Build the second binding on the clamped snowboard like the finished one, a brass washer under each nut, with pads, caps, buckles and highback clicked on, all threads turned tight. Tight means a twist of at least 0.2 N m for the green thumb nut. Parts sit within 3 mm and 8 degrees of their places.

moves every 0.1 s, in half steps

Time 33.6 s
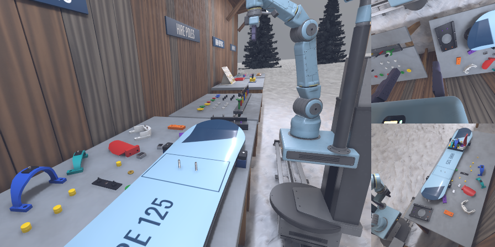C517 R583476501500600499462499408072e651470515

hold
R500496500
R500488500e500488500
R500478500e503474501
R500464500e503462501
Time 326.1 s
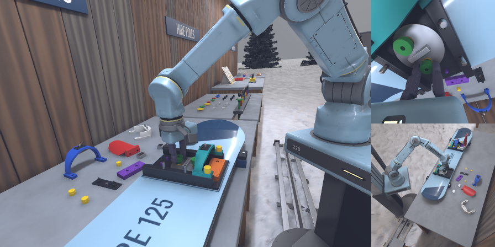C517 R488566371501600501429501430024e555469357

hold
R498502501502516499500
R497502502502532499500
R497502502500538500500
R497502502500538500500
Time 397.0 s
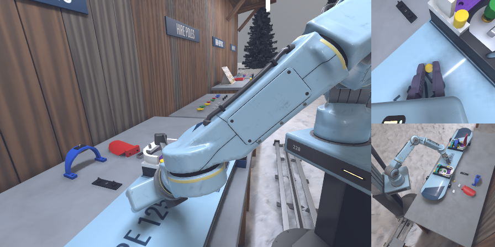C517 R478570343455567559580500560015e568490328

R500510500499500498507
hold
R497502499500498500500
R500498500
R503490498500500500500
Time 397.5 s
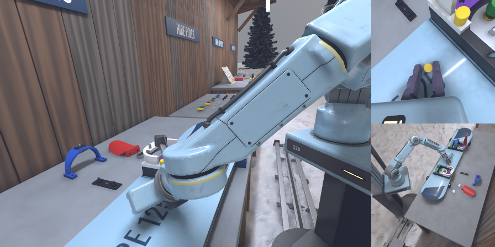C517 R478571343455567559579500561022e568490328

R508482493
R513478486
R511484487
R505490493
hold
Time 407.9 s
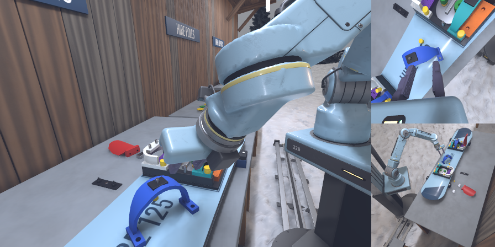C517 R500544328463580548590517540042e586465332

R479474491456552507500
R478484490457554506500
R477490488459556505500
R478494490461558499500
R479498491463558496500e464512518
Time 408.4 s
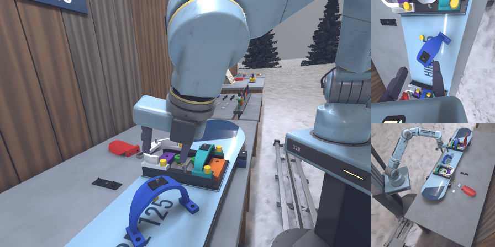C517 R494540325479594528595527482054e577463339

R478498490465560495500
R480498489467558494500
R479502491470558492500
R481508490475554489500
R485520490480542489500
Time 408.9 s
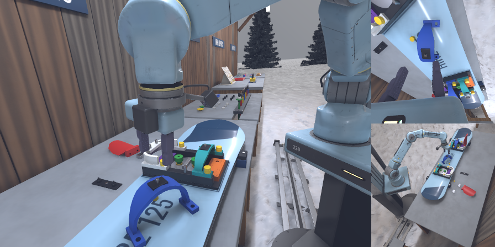C517 R489540322495600507571508430054e566468344

R490530494486530492500
R495522498493516495500
hold
hold
hold
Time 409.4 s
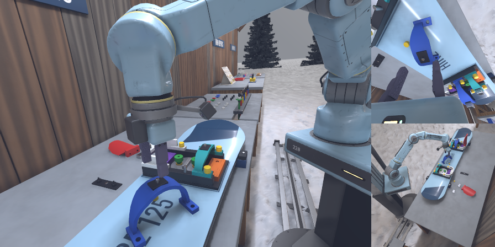C517 R487544322500600500560500420054e563471345

R502516499503498501500
R503534498
R503540498
R500538500
R499530503
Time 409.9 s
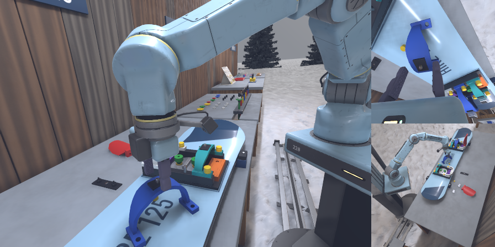C517 R488552321500600501561501421054e562474343

R498522504
hold
R498504501
hold
R500500500500498500481
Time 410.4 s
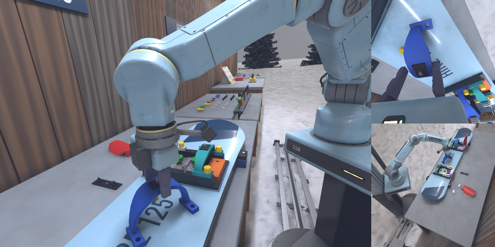C517 R487555322500600501561501421054e561475343

hold
hold
hold
hold
hold
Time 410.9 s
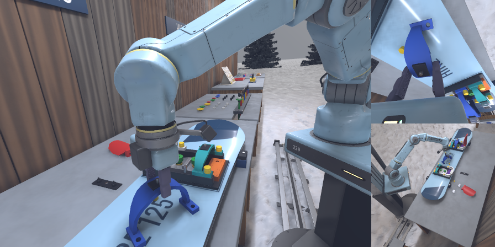C517 R488555322500600501562501421043e561475343

hold
hold
R501472502e508490498
R501444506500498500500
R505428518500494500500
R510430534500490500500
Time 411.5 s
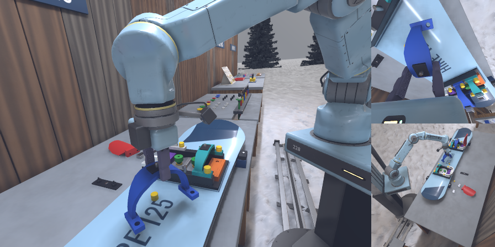C517 R488545324500600501563501423043e563470345

R515438556500484500500
R522446575500476500500
R523460586502472499500
R527468588502472499500
R526472591500470500500
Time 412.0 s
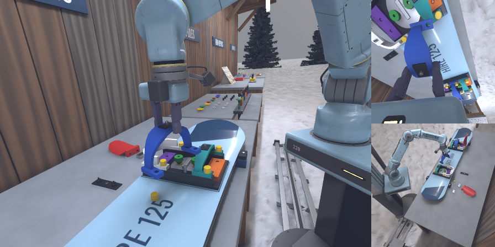C517 R493532343500600501578501438043e570454357

R527474593500470500500e526452550
R525486589501472502500
R524502583503474501500
R519524565502480499500
R512546541500486500500
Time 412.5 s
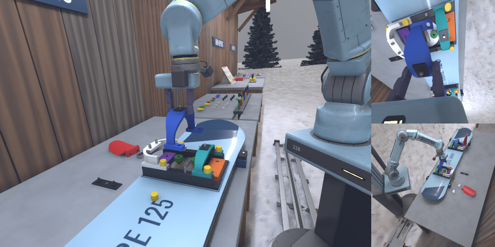C517 R500531366500600501591501459043e574444370

R505556520500492500500
R502550508
R501530502
hold
hold
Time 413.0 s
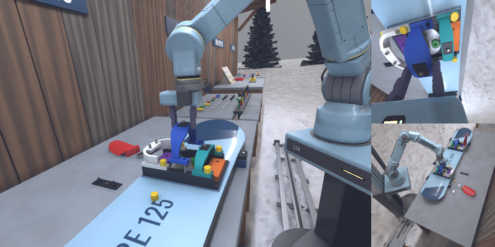C517 R501541369500600501593501462043e571446370

hold
R498506501
R498514501497498499500
R500518500
R500518500
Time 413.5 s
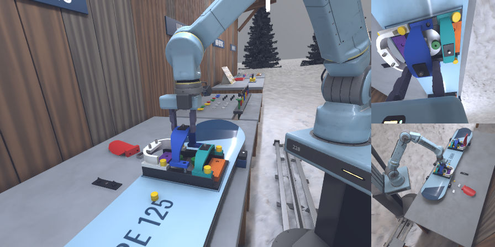C517 R500544369500600500593500463043e569447370

R500522500
R500524500
R500516500
hold
hold
R500504500500500500510
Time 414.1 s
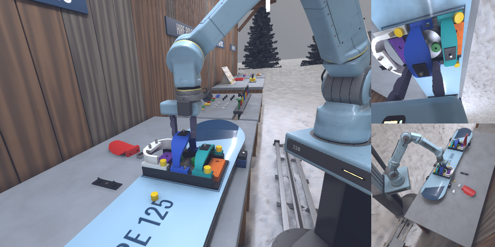C517 R500547369500600500593500463043e567449370

R500504500500500500507
hold
hold
R500492500
R502482499
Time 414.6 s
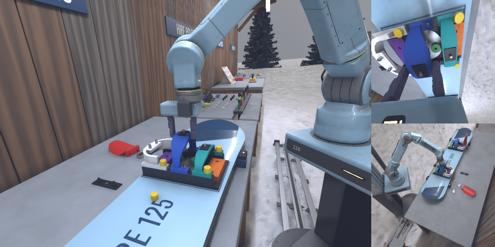C517 R500547369500600500593500463050e567449370

R502470499
R502462499
R500468500
Re509496495
R500498500
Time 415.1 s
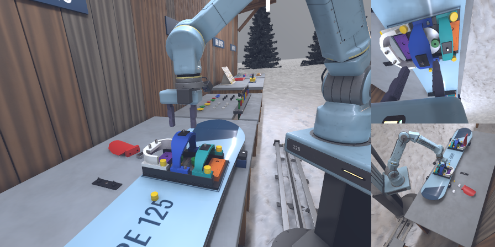C517 R501540369500600500593500463050e571446370

hold
hold
R493474492501492502477
R484456479504480502500
R471478461506460503500
